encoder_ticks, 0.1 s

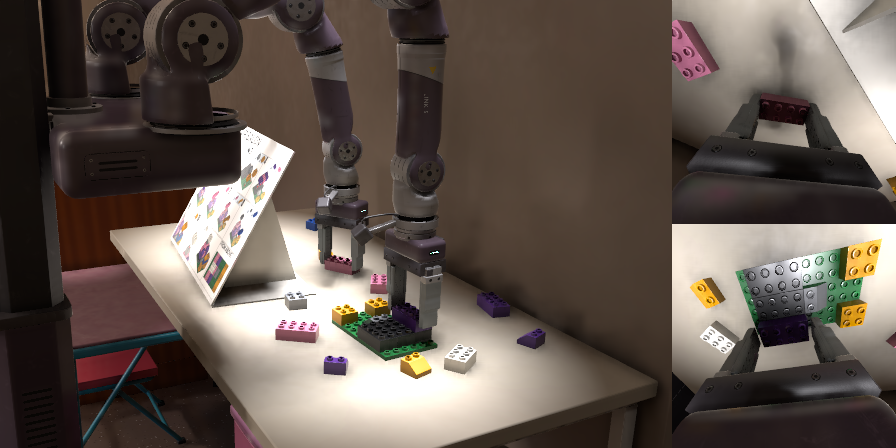R joints 5 52 29 97 1 0 -7, 390 -220 48, 1 0 -100, -2 100 0, 72. L joints -12 61 27 80 1 12 40, 448 107 24, 1 0 -100, -48 88 -1, 62. Torso joints 834. Base. Camera -232 -1086 481, 47 84 -27, 87 -48 2
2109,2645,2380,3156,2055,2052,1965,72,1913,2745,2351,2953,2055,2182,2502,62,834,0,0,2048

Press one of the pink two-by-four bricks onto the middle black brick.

2109,2602,2375,3187,2051,2069,1969,72,1910,2717,2353,2974,2054,2187,2505,52,834,0,0,2048
